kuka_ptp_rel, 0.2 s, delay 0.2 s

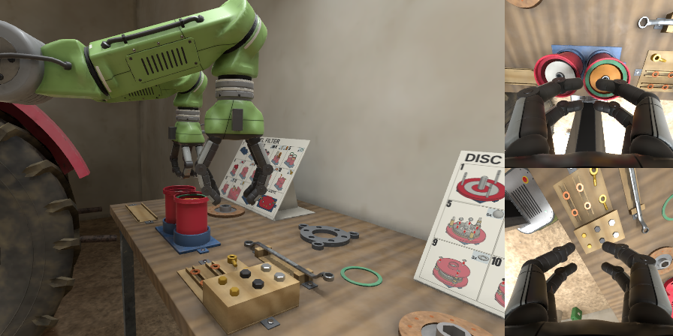R joints 20 -11 69 52 125 142 128, 484 -347 999, 0 0 -100, 91 -41 -1, 39, tips 18 -27 147, 18 27 146, -18 28 146, -18 -28 146. L joints -26 9 64 24 39 -121 157, 534 -15 969, 0 4 -100, 0 -100 -4, 15, tips 18 16 131, 18 -15 131, -18 -15 130, -18 15 130. Torso joints 818. Base. Camera 245 -763 1109, 55 83 -14, 84 -55 2

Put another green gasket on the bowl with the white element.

R: PTP_REL {A1 0.01, A2 0.14, A3 -0.11, A4 -0.08, A5 0.04, A6 -0.05, A7 0.02}
R: GRIP(38.9)
L: PTP_REL {A1 -0.01, A2 0.16, A3 -0.14, A4 -0.07, A5 -0.03, A6 0.04, A7 -0.02}
SET_base({forward 11.5, left -22.3, turn_left 0.01})
